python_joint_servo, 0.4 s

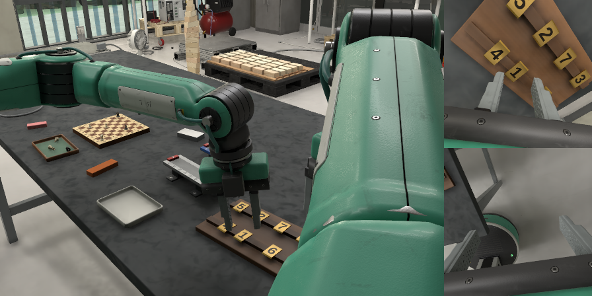R joints 109 61 -97 99 -80 98 -143, 576 -386 999, 0 0 -100, 0 -100 0, 110. L joints 85 3 -88 73 -98 84 -61, 637 -111 851, 9 -9 -99, 74 -66 13, 38. Torso joints 529. Camera 255 -604 1297, 51 74 -44, 81 -58 -2
right.servo_j([1.901, 1.071, -1.694, 1.722, -1.391, 1.710, -2.488])
right.gripper.move(0.110)
left.servo_j([1.492, 0.054, -1.533, 1.279, -1.712, 1.460, -1.069])
left.gripper.move(0.038)
torso.move(0.529)

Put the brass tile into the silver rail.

left.servo_j([1.546, 0.027, -1.609, 1.310, -1.769, 1.475, -1.442])
